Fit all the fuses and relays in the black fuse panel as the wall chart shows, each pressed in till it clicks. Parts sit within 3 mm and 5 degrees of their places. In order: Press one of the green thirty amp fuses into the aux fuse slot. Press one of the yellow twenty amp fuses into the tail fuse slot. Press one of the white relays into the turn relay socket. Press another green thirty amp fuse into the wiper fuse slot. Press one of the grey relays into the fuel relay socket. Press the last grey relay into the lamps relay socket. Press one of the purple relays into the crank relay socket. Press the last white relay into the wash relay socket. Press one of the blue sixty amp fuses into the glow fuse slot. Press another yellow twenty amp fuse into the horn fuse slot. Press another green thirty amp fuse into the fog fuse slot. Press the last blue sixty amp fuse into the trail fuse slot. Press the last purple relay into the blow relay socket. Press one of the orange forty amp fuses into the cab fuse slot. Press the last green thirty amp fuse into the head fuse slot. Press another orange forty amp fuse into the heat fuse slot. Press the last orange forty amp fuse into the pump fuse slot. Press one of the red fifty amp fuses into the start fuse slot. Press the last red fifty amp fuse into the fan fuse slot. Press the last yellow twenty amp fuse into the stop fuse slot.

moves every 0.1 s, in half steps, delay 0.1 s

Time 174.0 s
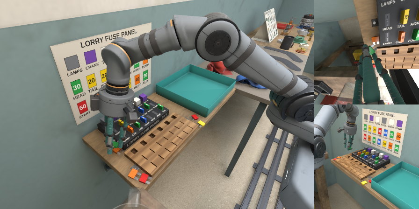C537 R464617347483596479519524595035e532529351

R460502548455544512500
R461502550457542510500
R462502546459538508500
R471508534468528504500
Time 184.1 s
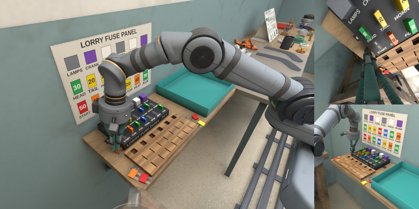C537 R464630354490599489563515576001e526538352

R498506498
R500504500
R500504500
R500504500500498500500
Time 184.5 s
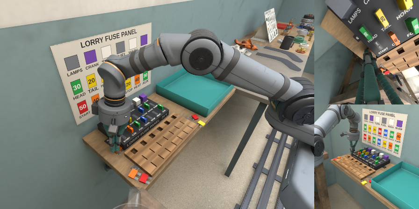C537 R463631353490599489563514576001e525538352

R501506494500484500500
R505506489500466498500
R508506483500450498500
R509508480500440500500
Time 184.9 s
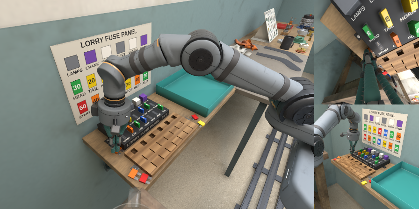C537 R464631352493599488550514586001e524540351

R509508479498436500500
R511508480498434498500
R509508480500434498500
R509508480500434498500
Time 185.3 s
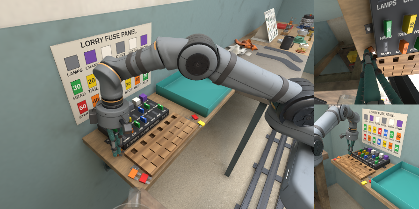C537 R465631349498599486511514598001e523541350

R511508480500434498500
R511508480500436498500
R510508484500444498500
R506508487498454498500
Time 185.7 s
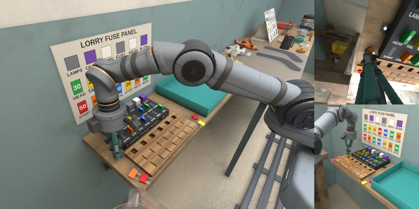C537 R467631345505599488465513593001e520544346

R505508491498474498500
hold
hold
hold
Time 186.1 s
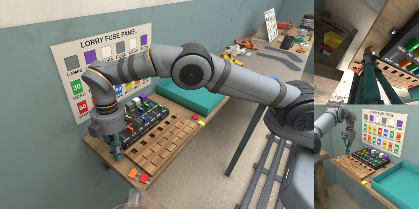C537 R468631344507599488446514583001e519545345

R502492498
R502476498500504498540
R498468500502516498540
R498474500504530497540
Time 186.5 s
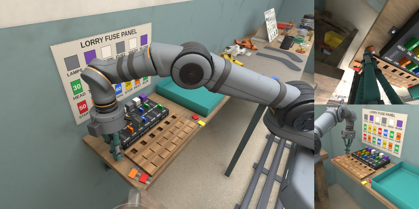C537 R468629344508599488447514584002e519543345

R496488501508548497537
R494498501510562497500
R494500499510568497500
R494500499508568497500
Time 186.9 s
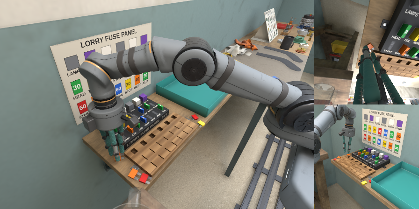C537 R467626344506599491485510598036e520541343

R494500501508568499500
R492500503508570499500e506498499
R494498501508570499500
R494500501506570499500
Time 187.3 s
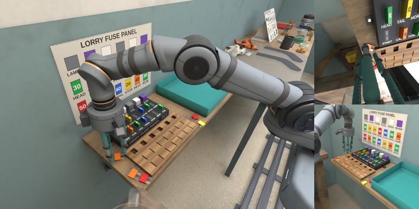C537 R466626344504600494529505595043e520540342

R492500501506570501500
R494500501506570501500
R494500501506566501500
R494502501505558503500
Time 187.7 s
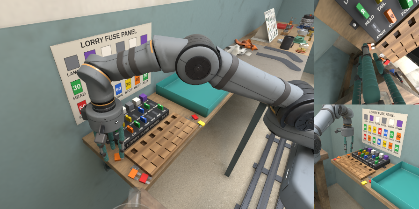C537 R465626344501600497574501568043e521539341

R496506501505542503500
R498510500502526502500
R498514500
R500518500
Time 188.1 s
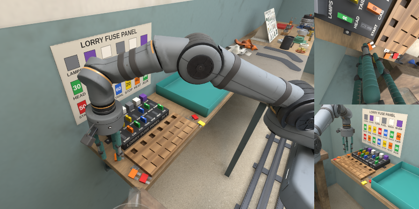C537 R464627344499600500592501540043e521538340

R500512500500500500500
hold
hold
R500502500
